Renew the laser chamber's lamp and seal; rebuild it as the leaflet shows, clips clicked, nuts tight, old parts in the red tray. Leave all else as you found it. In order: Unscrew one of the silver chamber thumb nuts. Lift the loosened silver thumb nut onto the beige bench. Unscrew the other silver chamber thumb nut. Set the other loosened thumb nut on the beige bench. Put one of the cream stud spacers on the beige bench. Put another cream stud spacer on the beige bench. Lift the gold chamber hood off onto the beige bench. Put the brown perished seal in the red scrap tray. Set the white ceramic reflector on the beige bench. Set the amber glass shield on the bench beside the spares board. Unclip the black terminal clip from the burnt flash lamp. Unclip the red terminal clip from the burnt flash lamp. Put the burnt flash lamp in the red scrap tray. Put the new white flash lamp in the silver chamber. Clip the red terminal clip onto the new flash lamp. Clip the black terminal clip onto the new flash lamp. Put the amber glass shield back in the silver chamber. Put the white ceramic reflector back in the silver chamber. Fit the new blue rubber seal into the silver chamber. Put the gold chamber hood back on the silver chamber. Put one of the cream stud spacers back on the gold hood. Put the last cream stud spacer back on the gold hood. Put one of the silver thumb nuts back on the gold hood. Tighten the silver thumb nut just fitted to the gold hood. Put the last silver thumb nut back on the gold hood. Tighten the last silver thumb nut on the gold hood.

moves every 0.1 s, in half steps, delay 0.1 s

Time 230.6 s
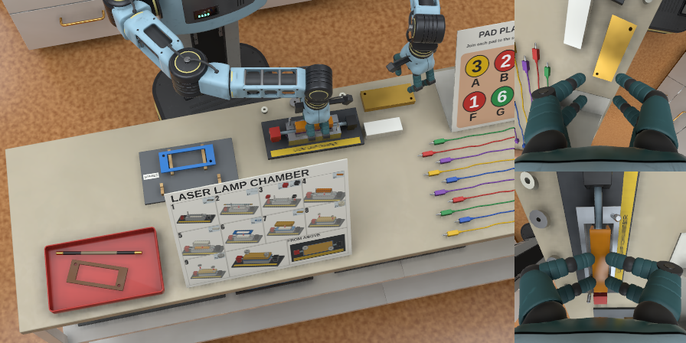C567 R527939470500600500516500401011t519487608i519514608m481514608r481487608e450887479 L589921495500600500452500588039t519528631i519472631m481472631r481528631e585887569

hold
R496498501
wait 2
R498502500499498508500
R498504502498498514500
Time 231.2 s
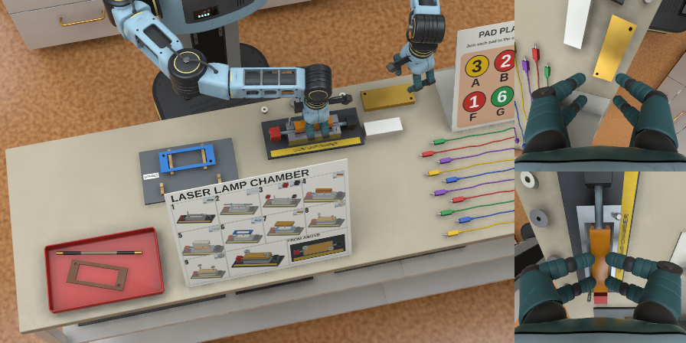C567 R527939470500600500516500401011t519487608i519513608m481514608r481487608e450887479 L589921495500600500452500588039t519528631i519472631m481472631r481528631e585887569

R498508502
R498508502t500503499
R498508502500500502500
R500508502504500501500
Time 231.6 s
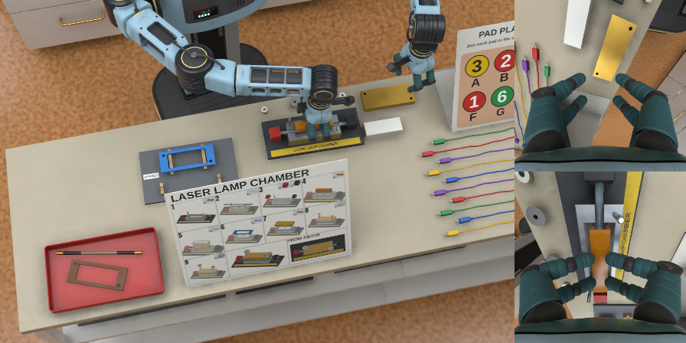C567 R527940470494600500517501401011t519486608i519513608m481513608r481487608e454887482 L589921495500600500452500588039t519528631i519472631m481472631r481528631e585887569

R500508502510500500500
R500510500514500500500
R496514499515500494500
R494518499513500490500
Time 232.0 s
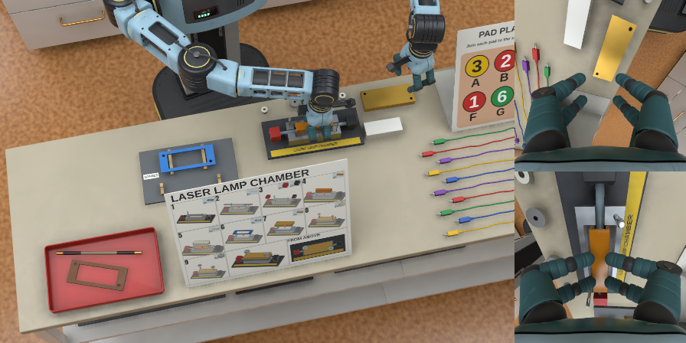C567 R527942470493600505517506402011t519486609i519513608m481513608r481486609e455889484 L589921495500600500452500588039t519528631i519472631m481472631r481528631e585887569

R492516501509500491500
R494510501
R496506499
R498502498
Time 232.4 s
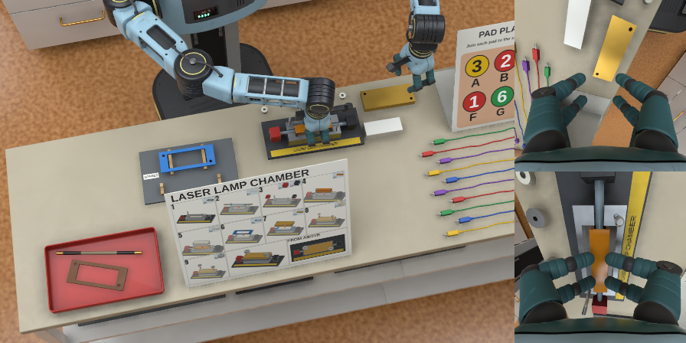C567 R527945470498599510517510402011t519486609i519513608m481513608r481486609e453891481 L589921495500600500452500588039t519528631i519472631m481472631r481528631e585887569

R497500496t500504497r500508494
R497500496498500498500
R496502501489500496500
R497504505483500495500
